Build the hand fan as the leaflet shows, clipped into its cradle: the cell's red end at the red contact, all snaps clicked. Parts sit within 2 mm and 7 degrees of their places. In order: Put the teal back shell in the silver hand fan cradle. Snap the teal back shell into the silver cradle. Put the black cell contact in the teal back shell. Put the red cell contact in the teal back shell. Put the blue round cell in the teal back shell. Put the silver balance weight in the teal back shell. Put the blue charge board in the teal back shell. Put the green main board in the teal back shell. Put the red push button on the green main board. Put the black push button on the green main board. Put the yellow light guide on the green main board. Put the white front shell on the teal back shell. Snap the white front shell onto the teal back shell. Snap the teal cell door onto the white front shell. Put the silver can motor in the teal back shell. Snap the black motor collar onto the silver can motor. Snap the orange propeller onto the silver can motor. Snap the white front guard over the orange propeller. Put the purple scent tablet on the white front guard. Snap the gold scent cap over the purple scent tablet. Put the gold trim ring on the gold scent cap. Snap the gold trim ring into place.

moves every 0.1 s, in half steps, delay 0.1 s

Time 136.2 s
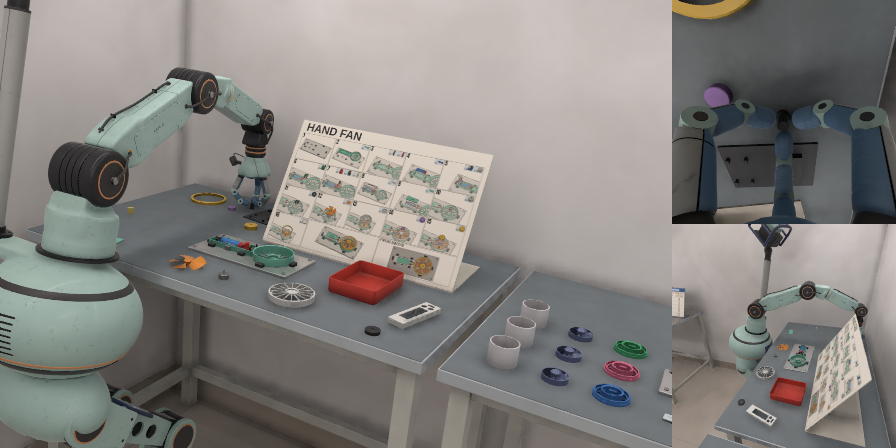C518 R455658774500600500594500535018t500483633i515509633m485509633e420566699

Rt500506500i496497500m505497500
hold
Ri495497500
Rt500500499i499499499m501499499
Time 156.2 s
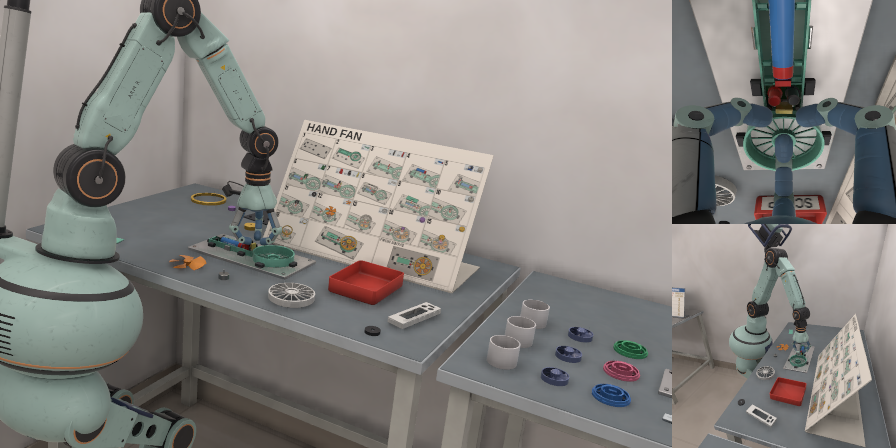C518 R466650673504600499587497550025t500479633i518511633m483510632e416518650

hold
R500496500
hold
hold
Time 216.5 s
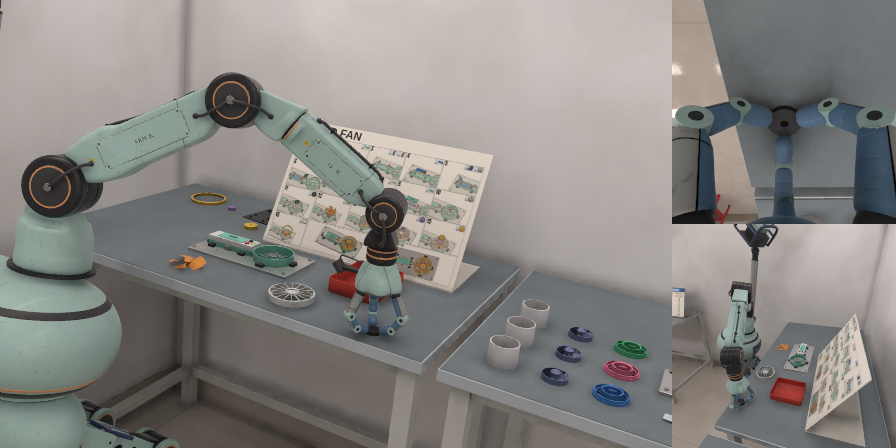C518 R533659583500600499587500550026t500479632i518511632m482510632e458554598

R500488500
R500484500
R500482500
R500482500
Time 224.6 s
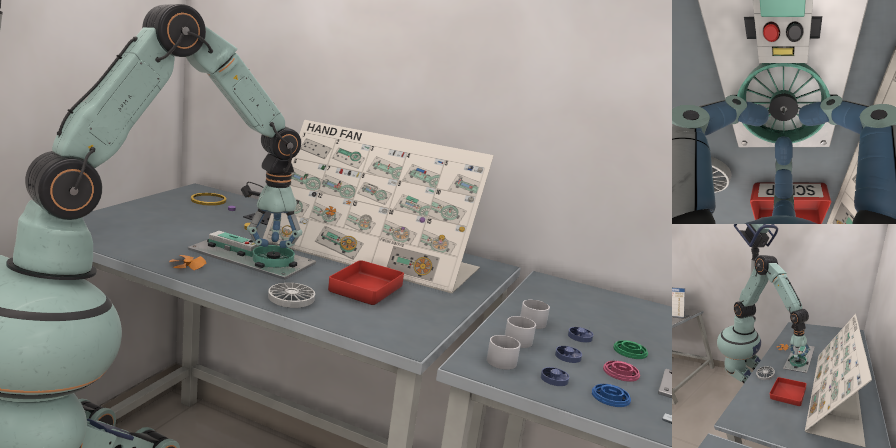C518 R478649667501600499587500550032t500476633i521512632m479512633e421527635

R496498499
R483492494
R464484489500504500500i499500500
R440486485500506500500t500506497i493496496m507496496
R418492479500508500500t500503500i497498500m502499500
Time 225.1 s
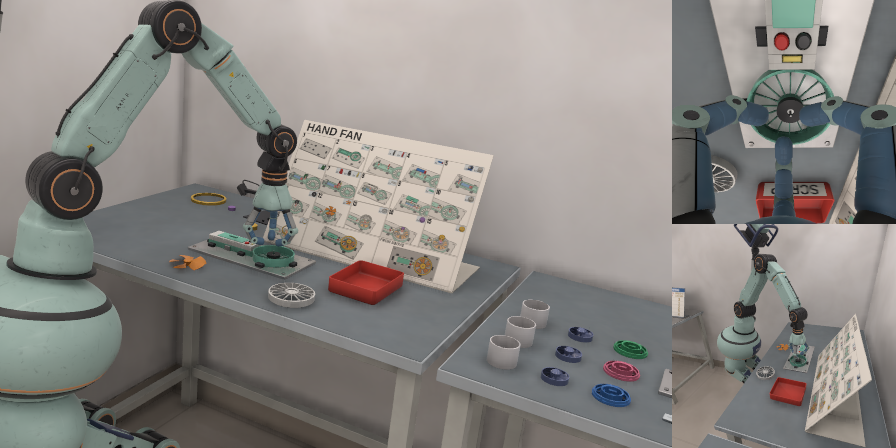C518 R474647665501600499587500549032t500476633i521512632m479512633e418525634

R405498474500510500500t500508496i490494494m511494494
R398502471499510502500t500498501i501501501m499501501
R395506473499510502500t500505497i493496496m508495495
R395510473501510503500t500497503i504502504m495503504
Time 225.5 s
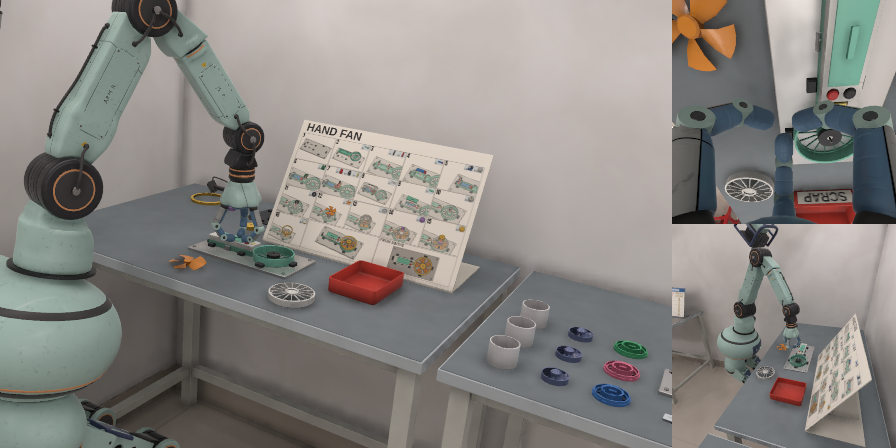C518 R454646660501600499590499543017t500482630i514508629m487508629e406517629

R407514475501508503500m496502503
R423518478499508502500
R444520484499506502500
R463520491
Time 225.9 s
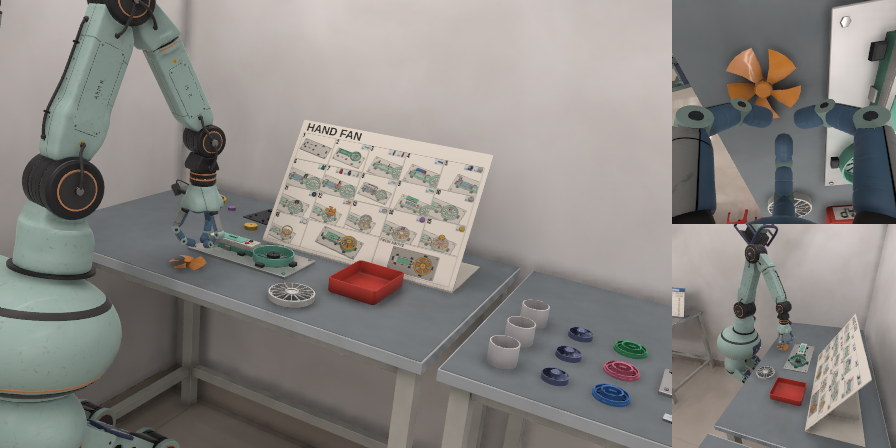C518 R434649655501600500593499537024t500479633i517510632m483510632e397513624

R482512496
R496504499500502500500
hold
hold
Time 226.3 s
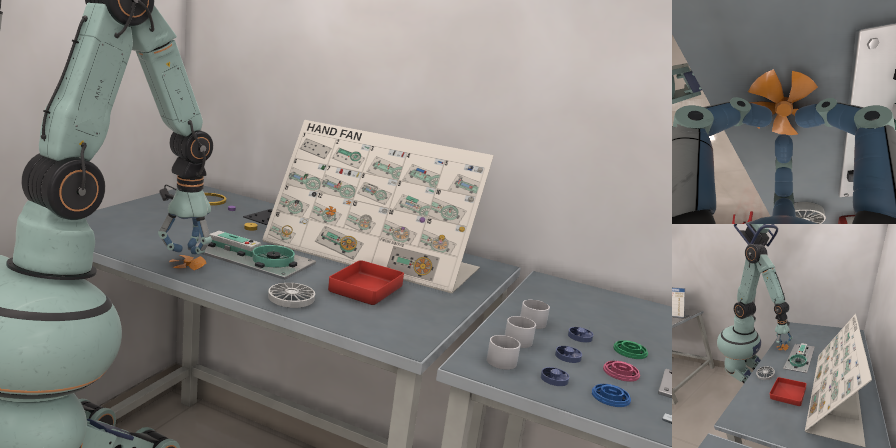C518 R429652654501600500594499535025t500479633i517510633m482510633e397513625

R500510500
R500520500
R500524500499502502500
R500520500
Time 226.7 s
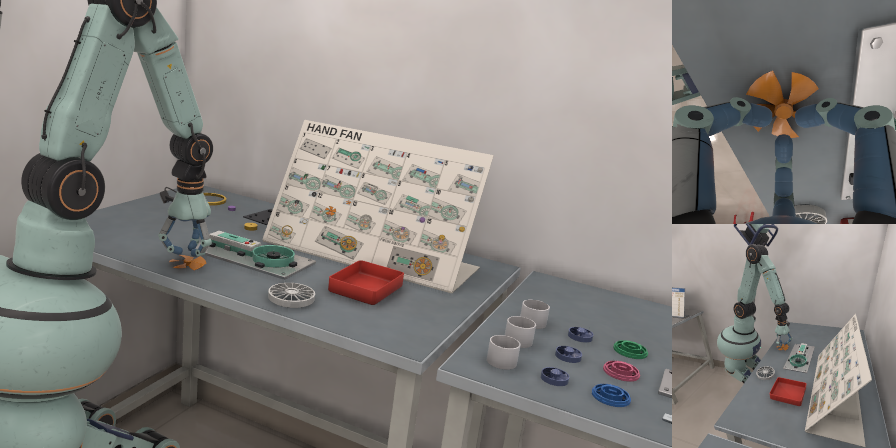C518 R429654654501600500594500535025t500479633i517510633m482510633e398514626

R500516500
R500512500
R500508500
R500506500
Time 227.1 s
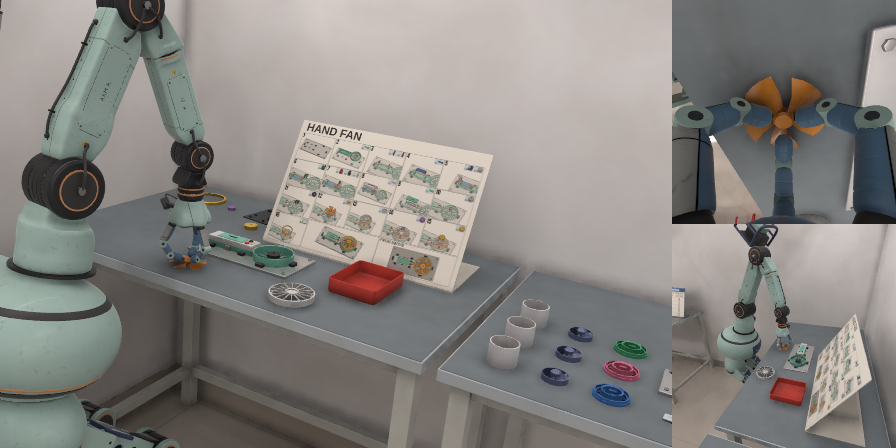C518 R429657654500600499594500534025t500479633i517510633m482510633e401516629

hold
Rt500506500i496497500m504498500
hold
Ri495497500
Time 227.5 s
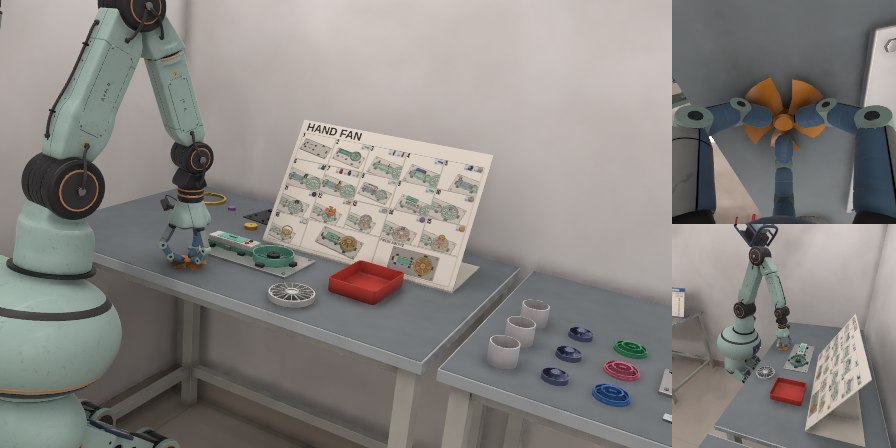C518 R429658654500600499594500534024t500480633i517510633m482510632e402516630

Rt500504500i495498500m504498500
Rt500499500i496498500m504498500
Ri499500499m504498500
Rt500500499i498499498m501499499
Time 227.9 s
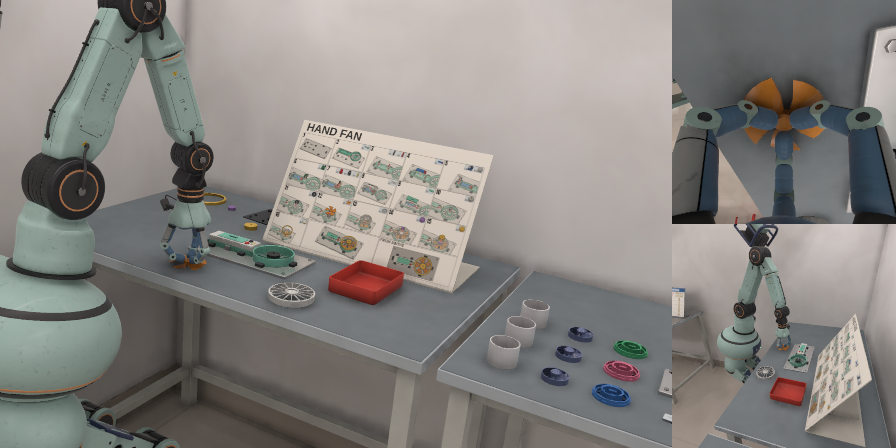C518 R429658654500600500594500534014t500485633i513507633m487508633e402516630

Rt500503499i496498497m503499498
Rt500503499
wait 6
R500498500
R500496500
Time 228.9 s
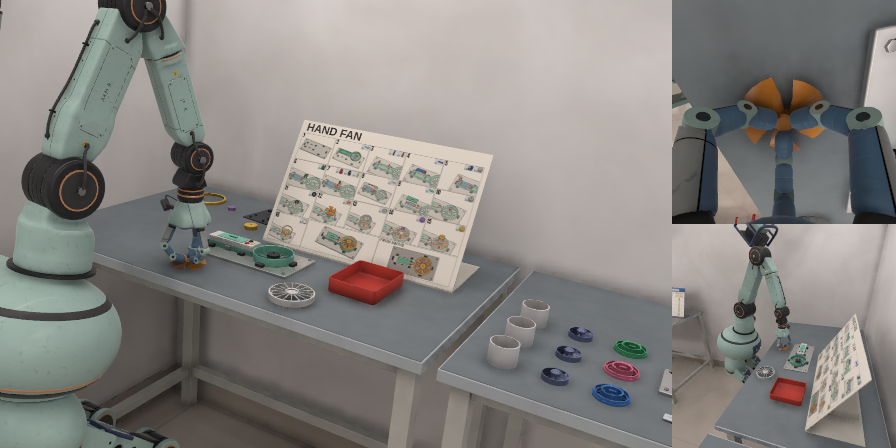C518 R429658654500600499594500534014t500485632i513507633m487507632e402516630

R500490500
R500484500
R500482500
R500482500
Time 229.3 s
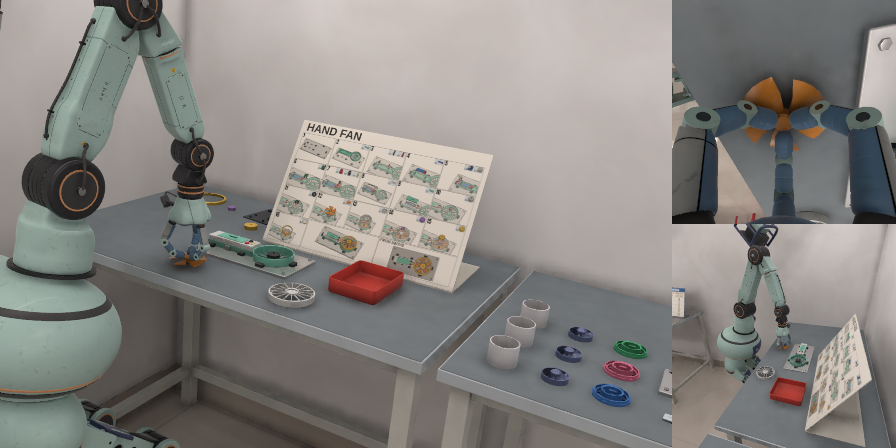C518 R429655654500600500594500534014t500485633i513507633m487507632e400515628

R500486500
R500490500
hold
hold
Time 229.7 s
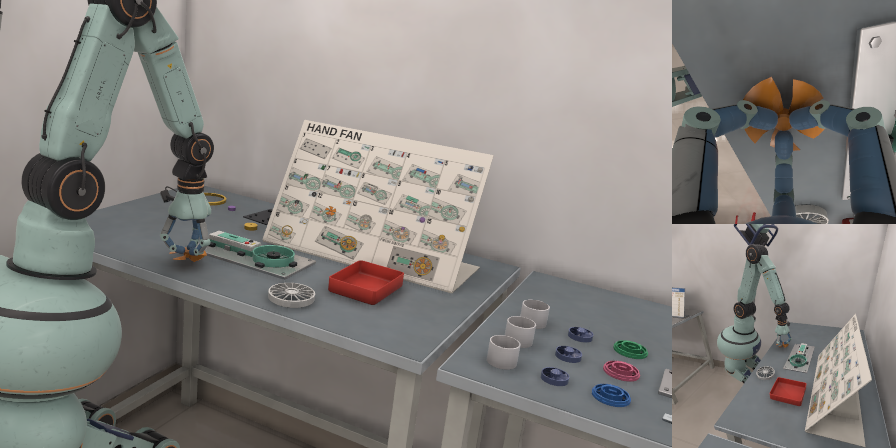C518 R429653654500600500594500534014t500485633i513507633m487507632e398514626

hold
R516488504500504500500
R535478508500510500500
R560478517502516501500
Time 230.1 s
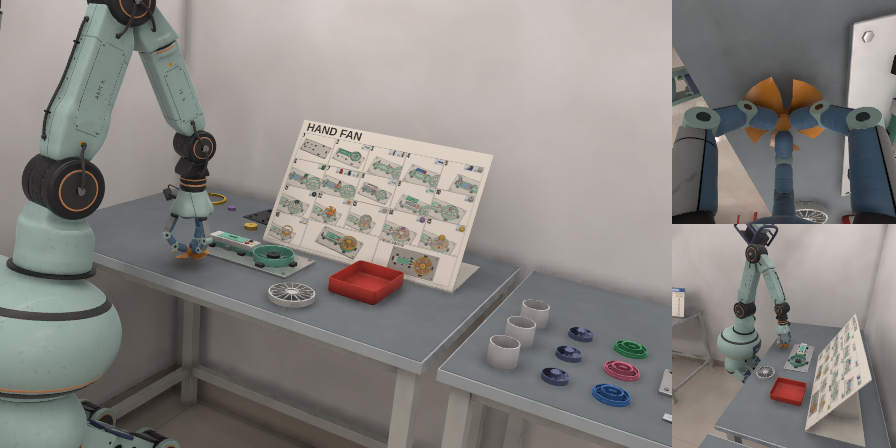C518 R431651654500600500595500532014t500485633i513507633m487507632e398514625

R581480523502520501500
R597482526499524502500
R603486527499526502500
R605492527500526500500
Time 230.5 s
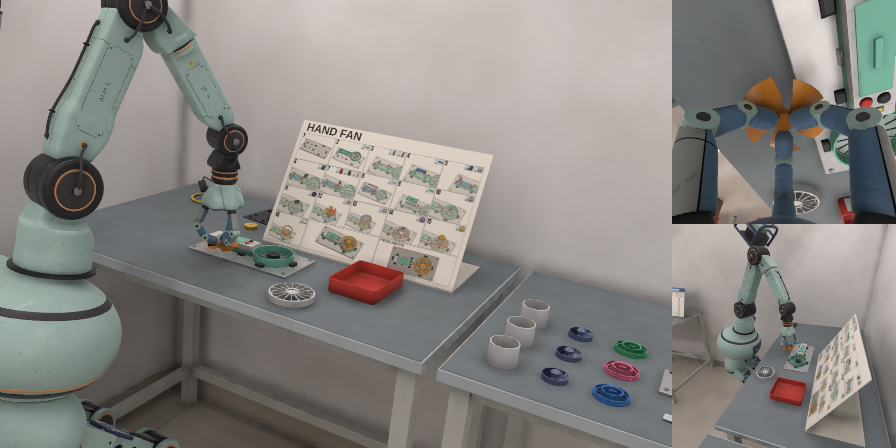C518 R449647659498600500599502516014t500485633i513507633m487507632e403516627

R604496529500526500500
R595500526500524500500
R582504521500522500500
R556510516501516498500
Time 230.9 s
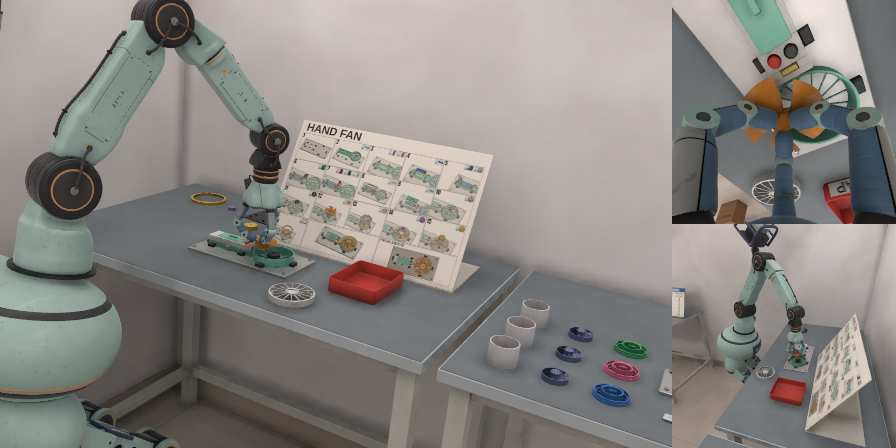C518 R471646665497600500600503498014t500485633i513507633m487507632e416523633

R536514511501510498500
R518510504501504498500
hold
hold
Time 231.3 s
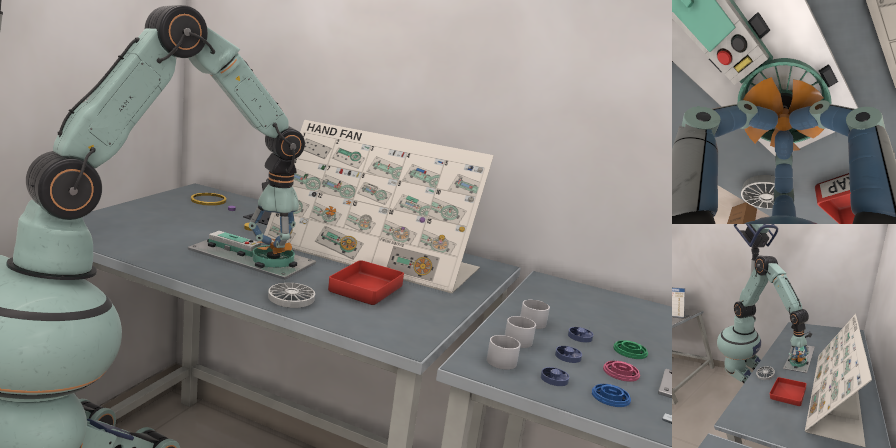C518 R478648666498600500600502491014t500485633i513507633m487507632e422527635

hold
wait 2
R499506502498500499500
R499510502
R499510502
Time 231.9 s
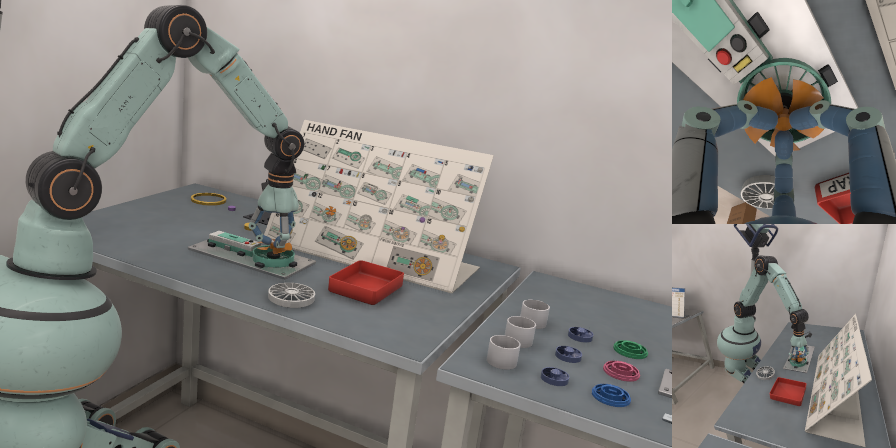C518 R478649666498600500600502491014t500485633i513507633m487507632e422527635

R500506500
R501504498
R503502499
hold
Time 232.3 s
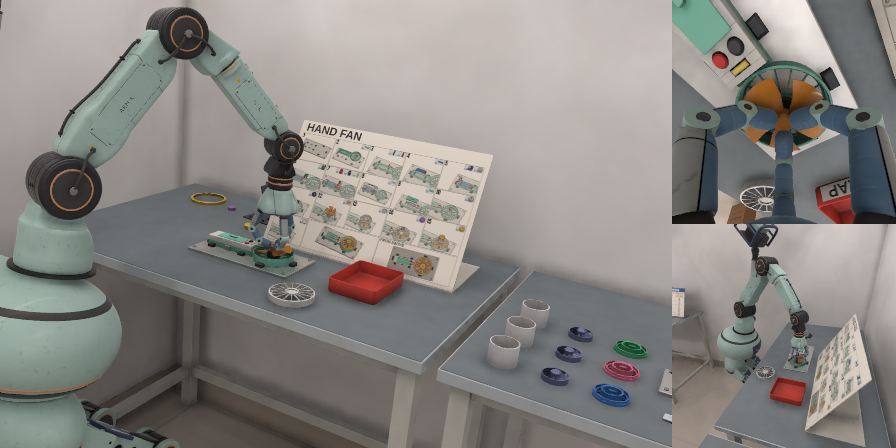C518 R478650667498600500600502491014t500485633i513507633m487507632e423528636

R499500502
hold
hold
R498500499
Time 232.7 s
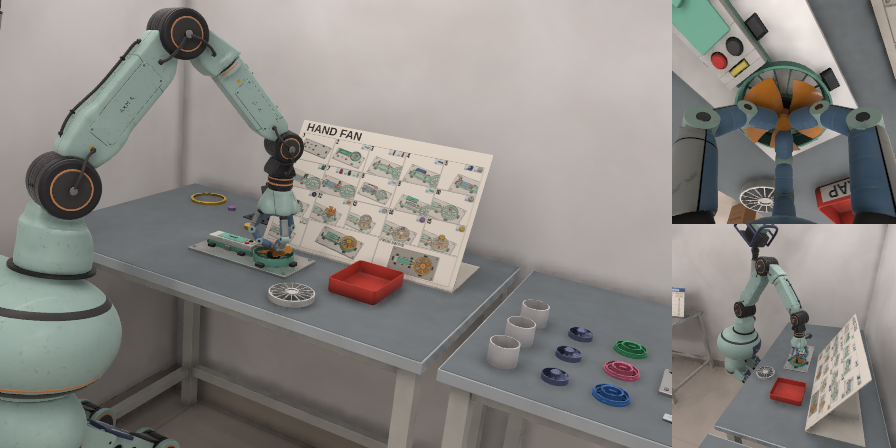C518 R478651667498600500600502491014t500485633i513507633m487507632e423528636

R499500497
R501500498
hold
R502502501
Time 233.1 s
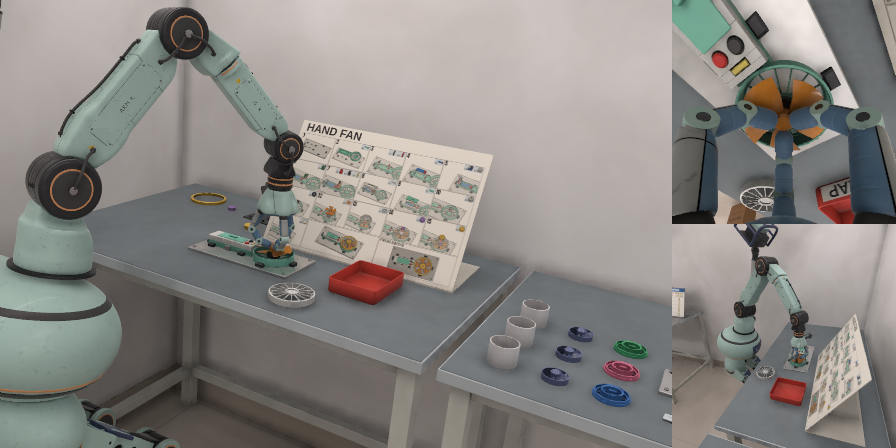C518 R478651666498600500600502491014t500485633i513507633m487507632e423528636

R502504501
hold
hold
hold
R500502500
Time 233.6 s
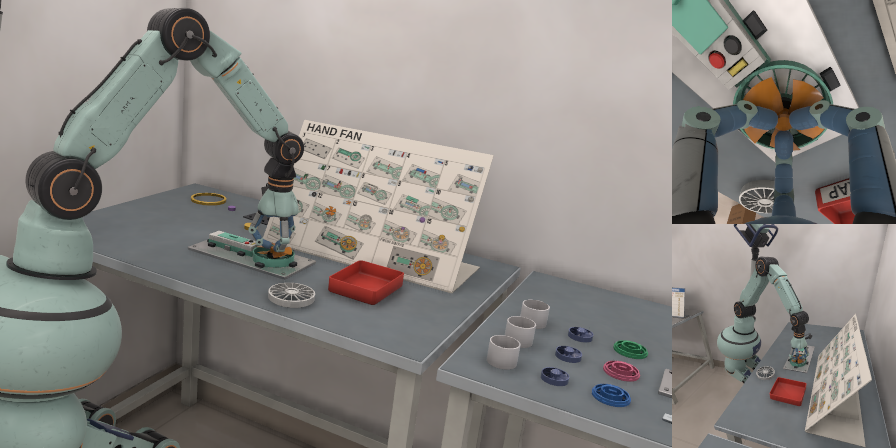C518 R478651667498600500600502491014t500485633i513507633m487507632e423529636

R500504500
R500508500
R498510499
R498512499t500503498i496499498m502500499
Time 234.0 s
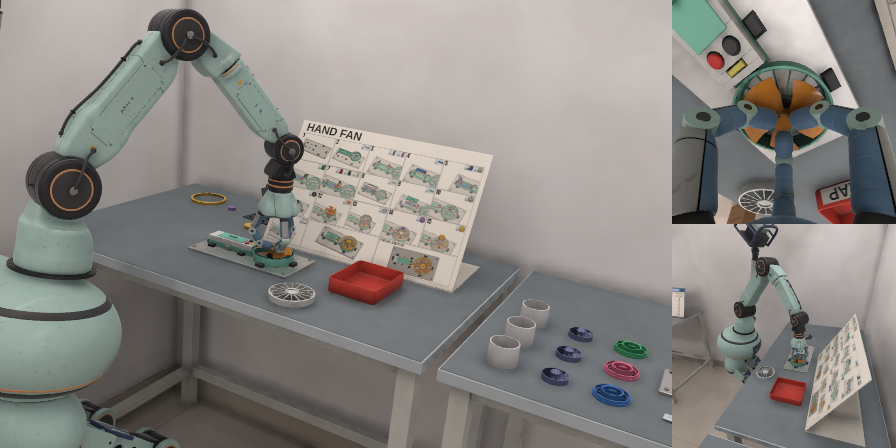C518 R478652667498600500600502491014t500485632i513507633m487507632e424529636

R500516500
R500518500
R500520500
R500520500t500502500i496497499m503498500
